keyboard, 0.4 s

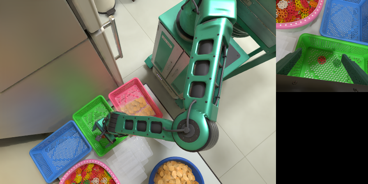R -229 953 -99, -42 83 -37, -66 0 75, 118. Camera 1088, 0 98 19, 100 0 0

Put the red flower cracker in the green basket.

> d19 r43 k1 q6 j1 z10
